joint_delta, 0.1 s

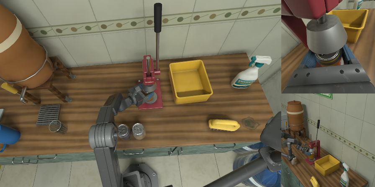R joints 10 35 101 74 -56 -43, 478 -245 1001, 40 -88 -26, -91 -41 0, 70. Camera 62 -164 1809, 45 -4 -89, -24 -97 -7

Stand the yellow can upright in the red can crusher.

R510507496489506506499
